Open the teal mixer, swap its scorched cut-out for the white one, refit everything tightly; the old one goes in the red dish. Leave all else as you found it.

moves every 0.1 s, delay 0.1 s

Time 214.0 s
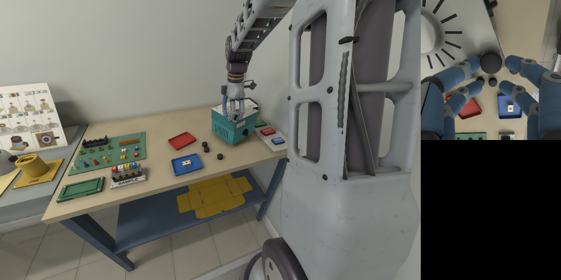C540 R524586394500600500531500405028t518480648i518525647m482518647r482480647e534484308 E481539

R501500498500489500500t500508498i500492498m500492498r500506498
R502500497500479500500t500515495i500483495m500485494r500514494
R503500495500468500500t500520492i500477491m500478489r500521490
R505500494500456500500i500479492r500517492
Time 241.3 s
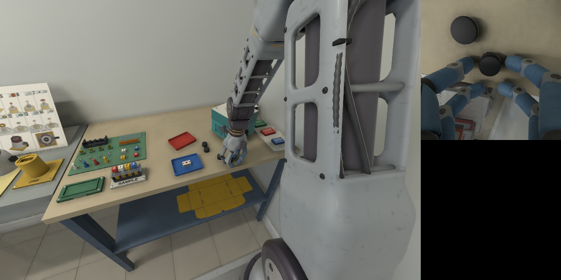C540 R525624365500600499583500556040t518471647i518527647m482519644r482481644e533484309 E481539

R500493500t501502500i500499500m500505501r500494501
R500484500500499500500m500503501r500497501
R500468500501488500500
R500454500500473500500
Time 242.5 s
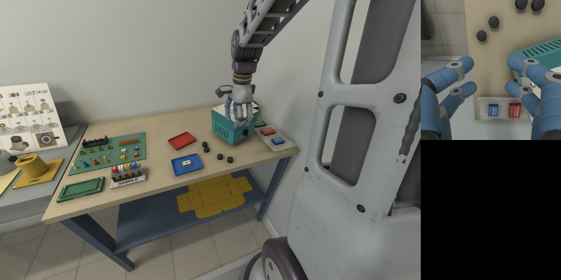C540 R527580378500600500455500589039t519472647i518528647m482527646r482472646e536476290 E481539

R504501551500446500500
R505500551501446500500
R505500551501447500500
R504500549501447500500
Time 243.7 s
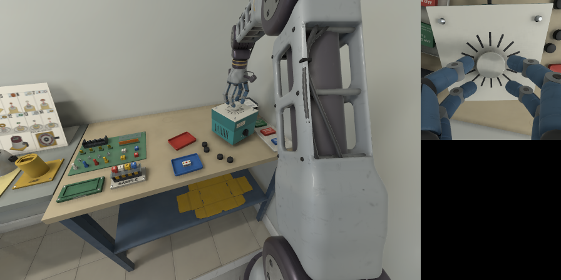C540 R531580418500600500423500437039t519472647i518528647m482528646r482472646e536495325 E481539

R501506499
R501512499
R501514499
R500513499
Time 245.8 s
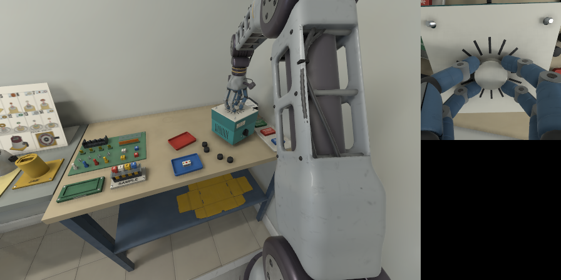C540 R531587417500600500422500437024t519480646i518520646m482520646r482480646e536496327 E481539

R500499500i500483494m500483494r500516495
R500496500t499512496
R500491500i500482493m500482493r500517494
R500484500t499513495r500518493
R499480501
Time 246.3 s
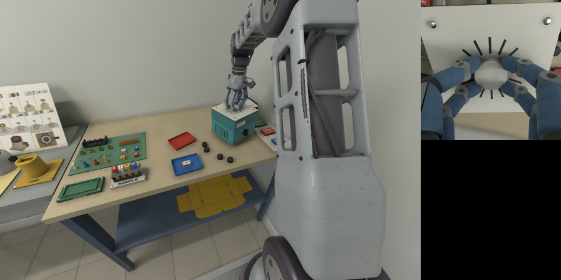C540 R531585417500600500422500437023t519480646i518520646m482520646r482480646e536495326 E481539

R491486504500498500500t500515494i500479492m500479492r500521492
R480495509500497500500t500516494i500477491m500477491r500522491
R466500516499494500500
R454500523500491500500
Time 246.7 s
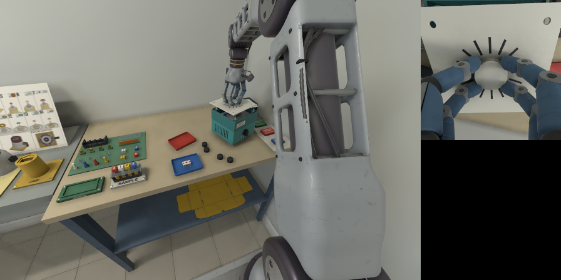C540 R527579419500600500424500435023t519481646i518520646m482520646r482480646e534496327 E481539

R447501526500487500500
R446500526500485500500
R446500527500483500500
R448500526500482500500
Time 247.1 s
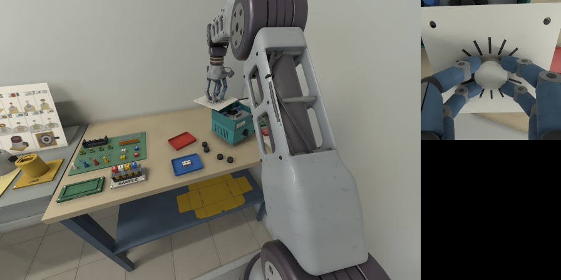C540 R506579430500600499437500423022t519481646i518520646m482520646r482480646e524508337 E481539

R456504522501484501500
R466507517501487501500
R473510514500488501500
R479527511500487500500
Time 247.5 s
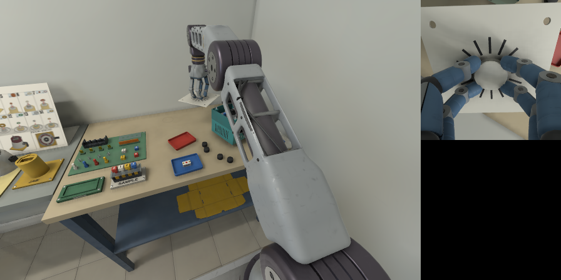C540 R487581439500600500456500410022t519481646i518520646m482520646r482480646e513528349 E481539

R486544507501487500500
R494553503501489500500
R499557501500491500500
R500554500500494501500
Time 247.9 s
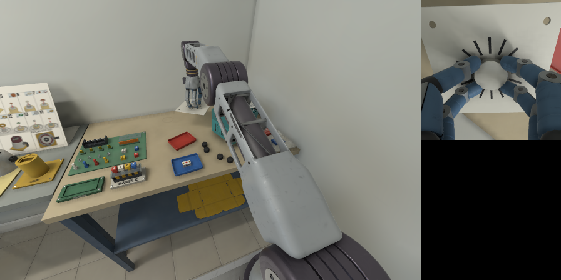C540 R480598442500600500474500404022t519481646i518520646m482520646r482480646e509537352 E481539

R500547500500496501500
R501537500
R501529500
R500519500
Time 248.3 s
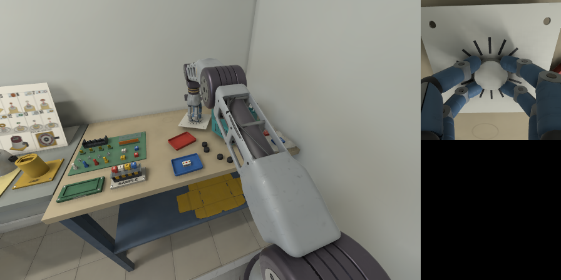C540 R480619442500600499480499402022t519481646i518520646m482520646r482480646e509540353 E481539

R500511500
R500503500
hold
hold
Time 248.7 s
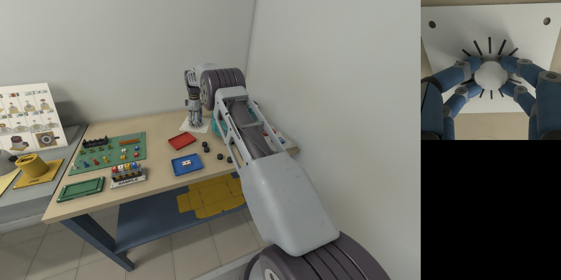C540 R480624442500600500480500402022t519481646i518520646m482520646r482480646e509542354 E481539

R500502500t499508497i500488496m500488496r500512496
Rt500501500i500499500m500499500r500501500
Rt500499500i500501500m500501500r500499500
hold
Rt500499500i500501500m500501500r500499500
Rt500499500
Rt500495500i500505500m500505500r500495500
Rt499490500i500509500m500509500r500491500
Rt499489500i500510500m500510500r500489500
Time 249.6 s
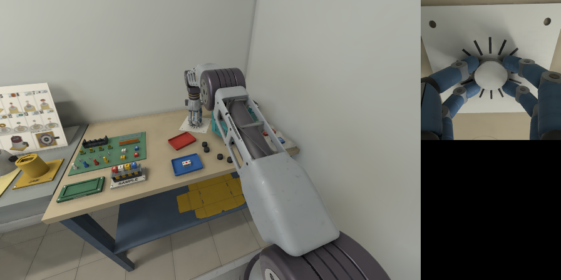C540 R480624442500600500480500402030t519477646i518523646m482524646r482476646e509542354 E481539

Rt499490501i500509501m500509501r500490501
R500501500t499493501i500508501m500507501r500492501
R500494500t500492501i500510501m500509501r500490501
R500484500t500492500i500510500m500510500r500490500
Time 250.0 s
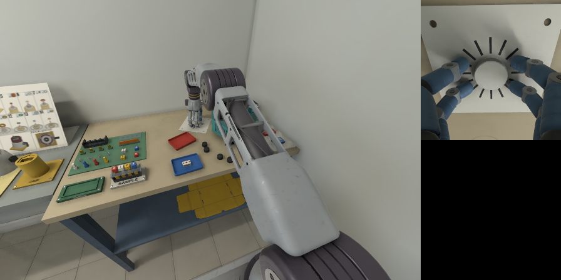C540 R480624442500600500480500402052t518465647i518533646m482533647r482466646e509542354 E481539

R500465500500502500500t500498500i500503500m500503500r500497500
R500450500500505500500t500503500i500498500m500498500r500503500
R502441499500510500500i500496500m500496500
R504439498500516500500t500503500
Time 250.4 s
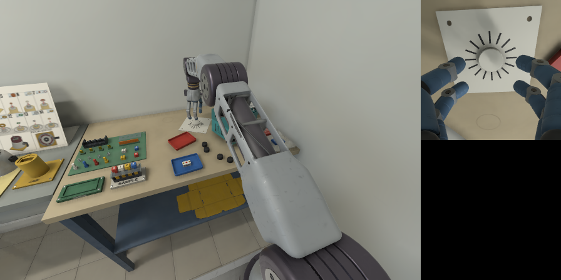C540 R480607442500600500475500403059t518462647i518538647m482538647r482462647e509538353 E481539

R516444493500521499500r500502500
R531451486500523499500
R545465479499524500500
R552483476499524500500
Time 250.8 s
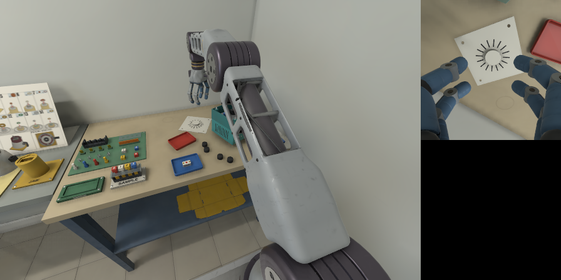C540 R490584438500600500447501415056t518464647i518536647m482536647r482464647e514526348 E481539

R556496475500521500500
R556499474500516500500
R554500475500511500500
R551500477500506500500
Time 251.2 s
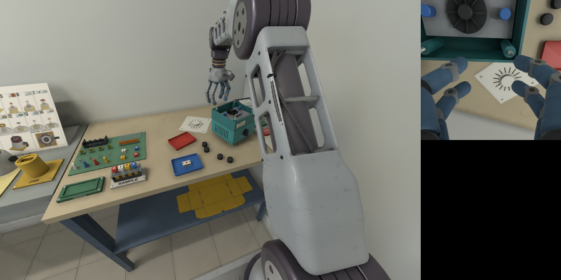C540 R513582427500600500425500434056t518464647i518536647m482536647r482464647e526505336 E481539

R540500481
R525501488499501499500
R512502495
hold
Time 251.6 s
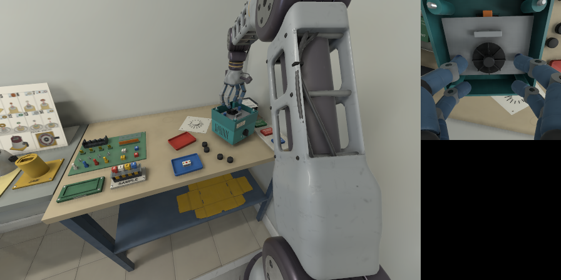C540 R528582420500600500422500437056t518464647i518536647m482536647r482464647e535497328 E481539

hold
R500500500
hold
R500506500
R500515499
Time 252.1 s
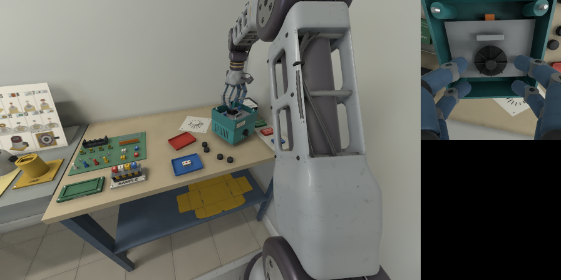C540 R529582420500600500422500437056t518464647i518536647m482536647r482464647e535497328 E481539

R500520499
R500519500
R500516500
R500512500
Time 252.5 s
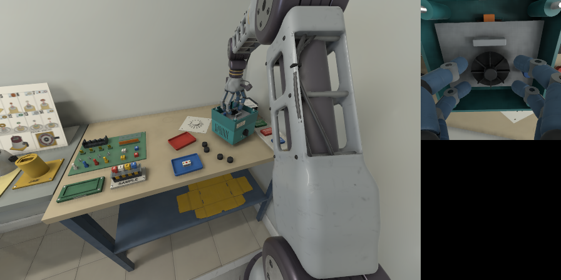C540 R529590420500600500422500437056t518464647i518536647m482536647r482464647e535498329 E481539

R500507500
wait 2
Rt500501500m500499500
R499500501t500505500i500496500m500496500r500504500
Rt500508500i500492500m500492500r500508500
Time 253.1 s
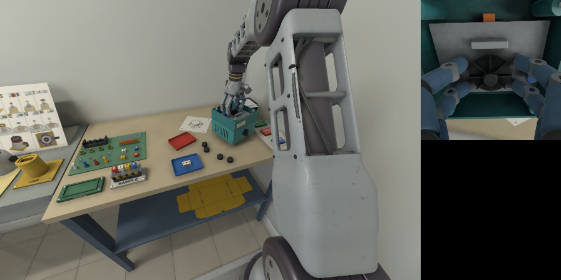C540 R529593420500600500422500437056t518464647i518536647m482536647r482464647e535499330 E481539

R500501500t500510500i500490500m500490500r500511500
Rt500506500i500489500m500489500r500511500
R500501500t500500499i500495500m500495500r500505500
Rt500507498i500492498m500491498r500509498
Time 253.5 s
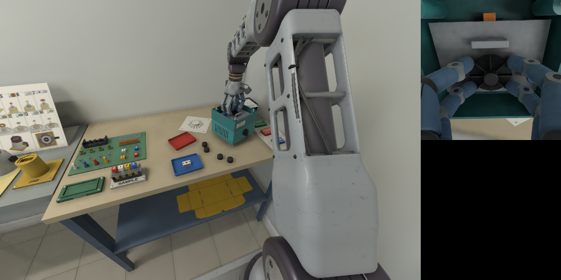C540 R529593420500600500422500437039t518472647i518528647m482527647r482473647e535499330 E481539

Rt500521493i500474490m500474490r500527490
Rt500533486i500458479m500459479r500542478
Rt500535483i500454475m500455474r500546474
Rt500534484i500455475m500455475
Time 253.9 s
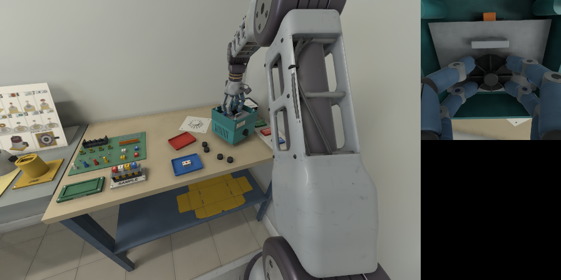C540 R529593420500600500422500437035t519474646i518526646m482525646r482475646e535499330 E481539

hold
R500499500r500544475
R500493500
R500486500
R500482500
R500490500
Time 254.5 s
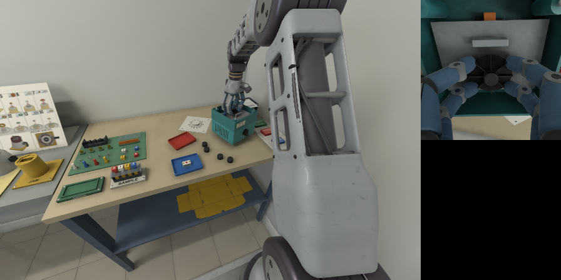C540 R529590420500600500422500437035t519475646i518526646m482525646r482475646e535499330 E481539

R500496500
hold
hold
R500492500t499531486i500457477m500457477r500542477
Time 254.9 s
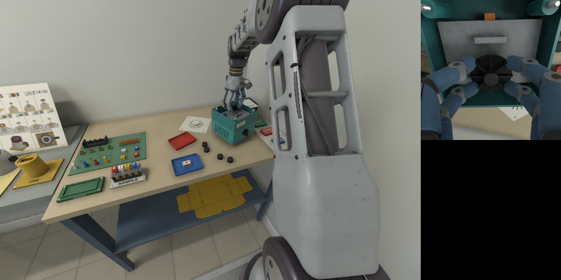C540 R529588420500600500422500437035t519475646i518526646m482525646r482475646e535498329 E481539

R500485500t499529487i500460480m500460480r500539480
R500483500t499527489i500462482m500462482r500537482
R498486500500502500500t499526489i501463483m501464483r501536483
R489491502500514500500t499525490i501465484m501465484r501535484
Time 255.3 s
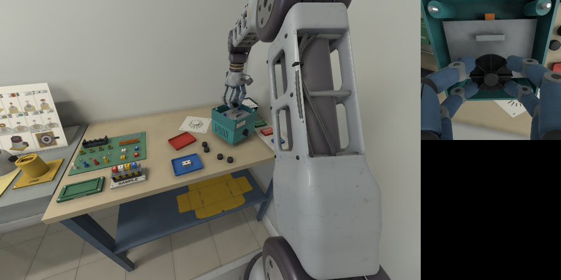C540 R529583420500600500422500437035t519475646i518526646m482525646r482475646e535497328 E481539

R478497506500527500500i501465485m501466485r501534485
R463501510500540500500t500524491i501466485m501467485r501533486
R452500513500548500500i501467486m501467486r501532486
R445501515500552500500i501467486m501468486r501532486
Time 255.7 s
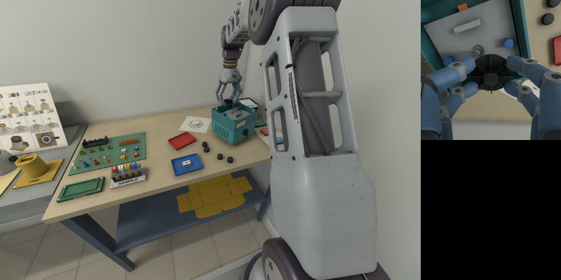C540 R520580423500600500405500469035t519475646i518526646m482525646r482475646e531499330 E481539

R445500515500553501500t499523491i501467486m501468486r501532486
R445501515500553501500i501467486m501468486r501532486
R445503515500553500500
R444512515500553500500
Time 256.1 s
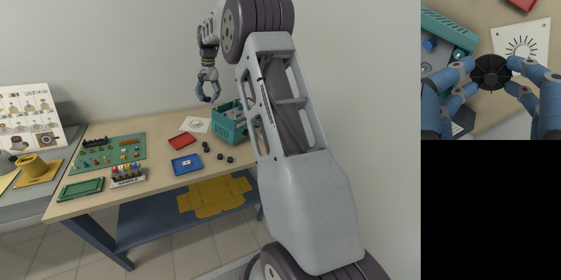C540 R496581429500600500411500545035t519475646i518526646m482525646r482475646e519509338 E481539

R444526514500553500500t499523492i501468487m501468487r501531487
R450542513500553500500
R459554511500554500500i501468487m501468487r501531487
R473558508501547501500i501468487m501468487r501531487
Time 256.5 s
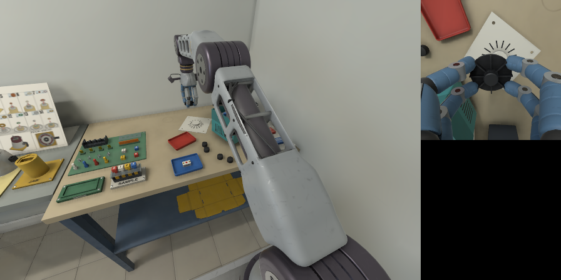C540 R472591435501600499468501595035t519474646i518526646m482525646r482475646e506528347 E481539

R487557504501532501500i501468487m501468487r501531487
R496548501501517500500i501468486m501468486r501531487
R499540501500507500500
R500528500
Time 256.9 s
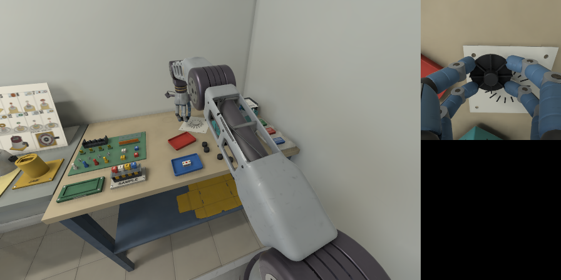C540 R465615437500600500518500598035t518474646i518526646m482525646r482475646e501540350 E481539

R501518500
R501509500
hold
R500501500i501468487m501469487r501531487
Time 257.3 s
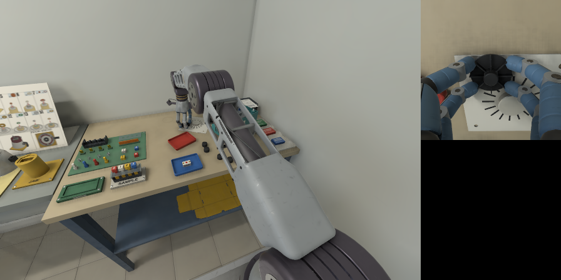C540 R465624437500600500520500598035t518474646i518526646m482525646r482475646e501543351 E481539

Ri501468487m501469487r501532487
Ri501468487m501469487r501532487
Rt500513496i501481494m501482494r501518494
Rt500501500i500498500m500498500r500502500
Rt500499500i500501500m500501500r500499500
R500500500
Rt500500499
Rt500499500i500501500m500501500r500500499
Rt500496500i500504500m500504500r500496500
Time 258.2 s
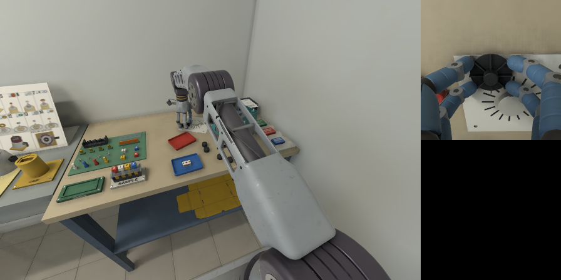C540 R465624437500600500520500598040t519472646i518528646m482527646r482472646e501543351 E481539

Rt500492500i500509500m500509500r500491500
Ri500510500m500511500r500491500
Rt500496500i500509500m500510500r500495500
hold
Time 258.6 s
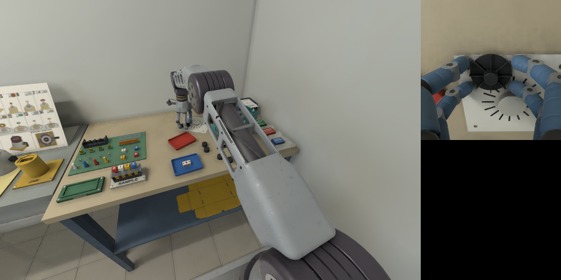C540 R465624437500600500520500598054t519465646i518535646m482534646r482465646e501543351 E481539

R500496500t500503500i500497500m500497500r500504500
R500487500t500507500i500491500m500490500r500507500
R500472500500504500500t500510500i500488500m500488500r500510500
R501455500500512500500t500511500i500488500m500489500r500511500
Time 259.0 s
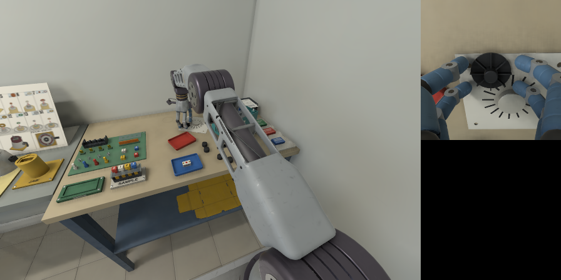C540 R465622437500600500520500598052t519467646i518536646m482535646r482467646e501542351 E481539

R507444499500523500500t500511500i500489500m500489500r500511500
R518442497500535500500t500505500i500494500m500490500r500504500
R531445495500542500500t500504500i500495500m500495500r500504500
R542450492500543500500t500501500i500498500
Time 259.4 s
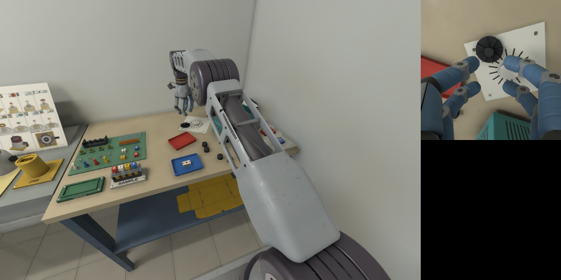C540 R469600437500600500550500586027t519480646i518523646m482522646r482478646e504533349 E481539

R551461491499544500500t500509497i500488496m500490496r500512496
R556475490499546500500t500501500i500498500m500499500r500501500
R559488490500547500500t500504499i500494499m500494499r500506499
R559495490500547499500t500496502i500503502m500503502r500496502
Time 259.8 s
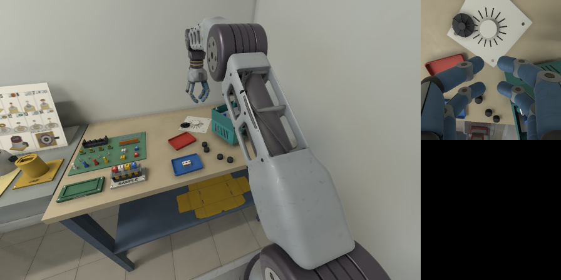C540 R489583433499600500593501537014t519485645i518515645m482515645r482485644e516516342 E481539

R559499490499547499500
R559501490499548500500
R557499490500547500500
R554500491500544499500m500501500
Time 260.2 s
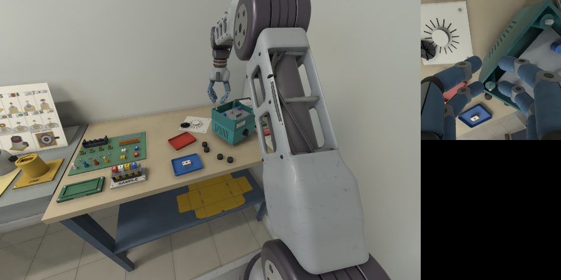C540 R515582429499600500595501467020t519482647i518517646m482517646r482482646e529505335 E481539

R544501493500536499500
R529501496500523500500
R515501498500511500500
R506501499
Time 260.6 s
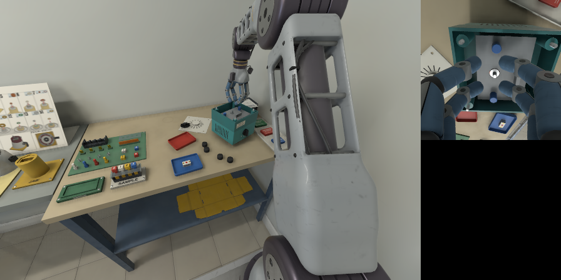C540 R534582426499600500566501424020t519481647i518518646m482518646r482482646e537501332 E481539

R502501500500501499500
R500500500
hold
R500503500
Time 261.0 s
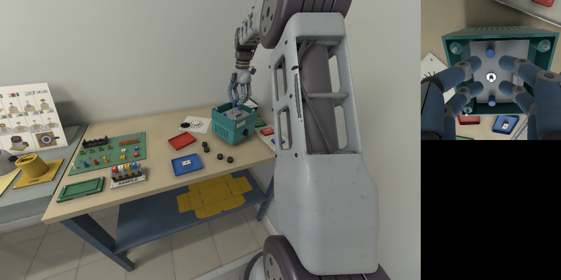C540 R535582425500600500563500422020t519481647i518518646m482518646r482482646e538500332 E481539

R500512500
R500518500
R500520500
R500518500
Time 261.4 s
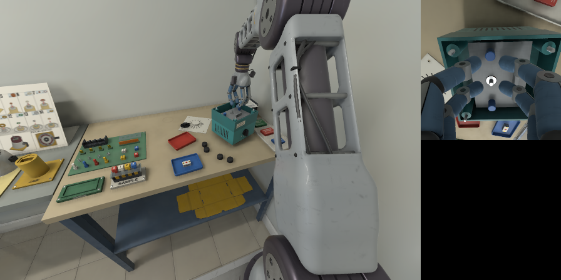C540 R535586425500600500563500422020t519481647i518518646m482518646r482482646e538501332 E481539

R500514500
R500508500
hold
hold
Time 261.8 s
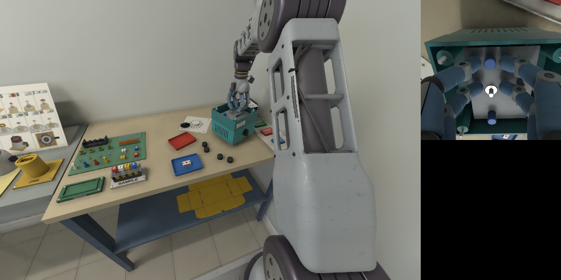C540 R535592425500600500563500422020t519481647i518518646m482518646r482482646e538502334 E481539

hold
Rt500504500i500497500m500497500r500503500
R500500500500499500500t500506500i500495500m500495500r500504500
Rt500506500r500505500
R500500500500500500500t500506500i500495500m500495500r500505500
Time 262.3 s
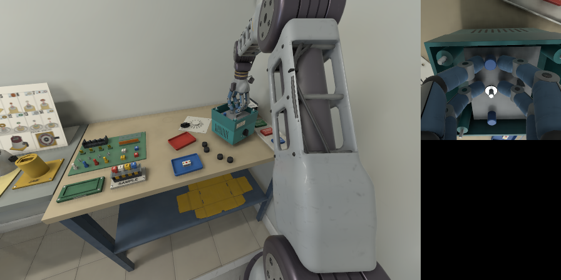C540 R535592425500600500563500423013t519485647i518515647m482515646r482484646e538502334 E481539

Rt500501499i500499500m500495500r500505500
Rm500495500r500505500
Ri500500499m500495500r500505500
Rm500495500r500505500
